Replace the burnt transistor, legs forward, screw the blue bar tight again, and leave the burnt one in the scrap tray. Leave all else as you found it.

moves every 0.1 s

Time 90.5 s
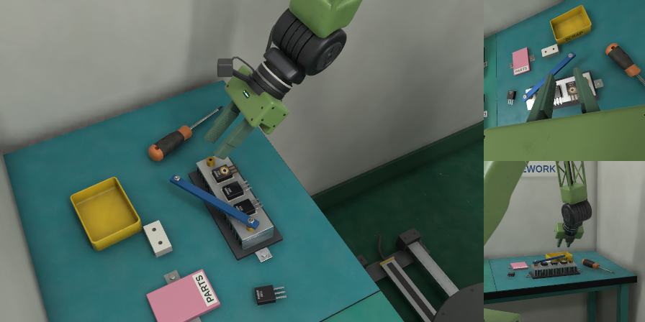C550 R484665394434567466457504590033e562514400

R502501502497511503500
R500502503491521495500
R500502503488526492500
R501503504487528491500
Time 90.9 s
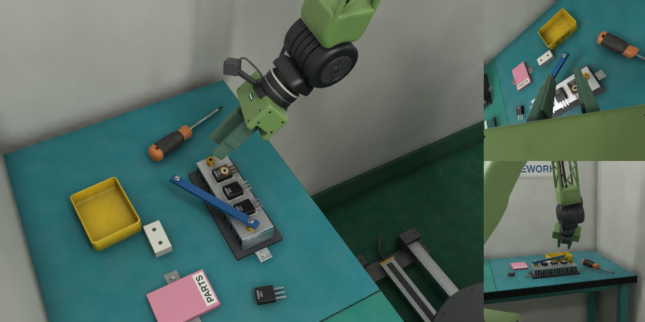C550 R484666395430568478489519597033e562514397

R501502504487528491500
R501502504487528492500
R501502504487528493500
R502503504486528494500
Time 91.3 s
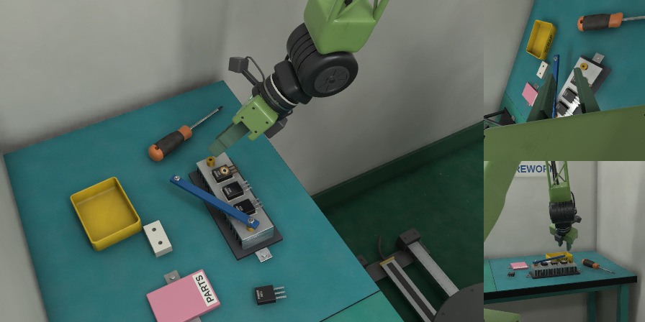C550 R485667397432573493532538587033e562511391

R503503504486529495500
R502503504486529495500
R502502502486528496500
R503502503486528496500
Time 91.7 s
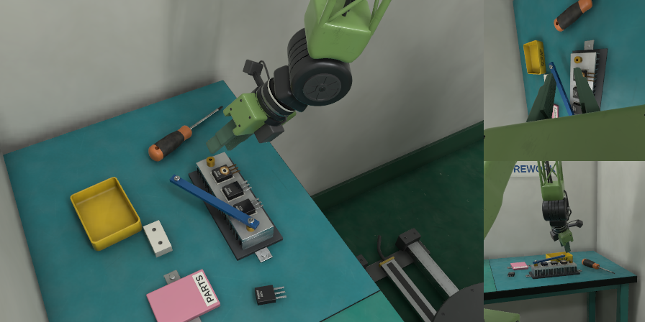C550 R486669399437578505567550555033e562510386

R504503502486528497500
R503503502486528498500
R503503502486528498500
R504503501485529498500
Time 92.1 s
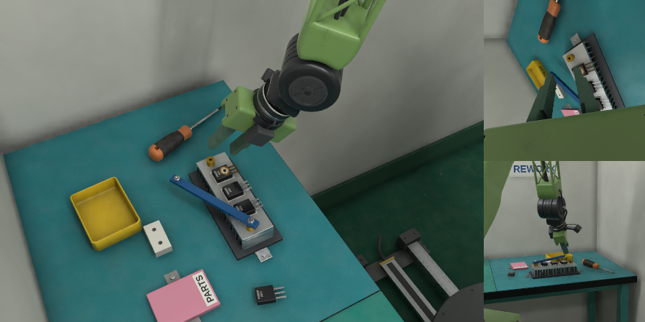C550 R487670400444582513583555509033e562510382

R504503500485529498500
R503503500486528499500
R503503500486528499500
R504503499485528499500
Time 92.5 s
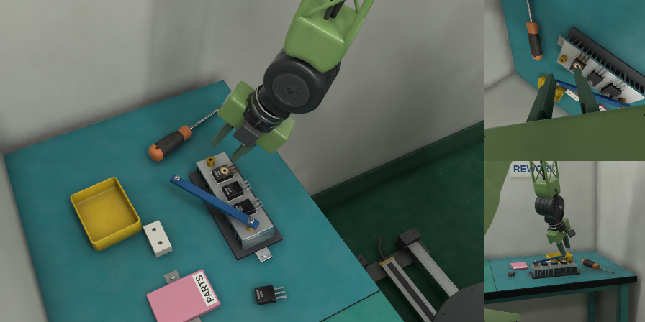C550 R489671399453586517577550461033e562510380

R504503499485528499500
R503504499485524496500
R502506498483518492500
R503508498481516489500
